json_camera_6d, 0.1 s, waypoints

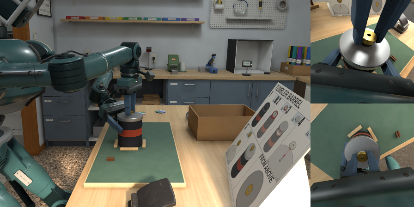R -90 25 1011, -2 97 23, -35 21 -91, 26. L -91 82 1025, 66 57 -49, -68 18 -71, 88. Base. Camera 408, 1 -97 -24
{"right": {"position": [-0.090, 0.025, 1.011], "rotation": [0.937, 0.101, -0.334, -0.348, 0.212, -0.913], "gripper": 0.026}, "left": {"position": [-0.091, 0.082, 1.025], "rotation": [0.317, -0.801, -0.508, -0.680, 0.182, -0.711], "gripper": 0.088}, "base": [0.000, 0.000, 0.000]}

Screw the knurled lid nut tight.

{"right": {"position": [-0.090, 0.025, 1.011], "rotation": [0.318, 0.225, -0.921, -0.948, 0.053, -0.314], "gripper": 0.012}, "left": {"position": [-0.092, 0.082, 1.024], "rotation": [0.332, -0.797, -0.505, -0.677, 0.171, -0.715], "gripper": 0.080}, "base": [0.000, 0.001, 0.000]}
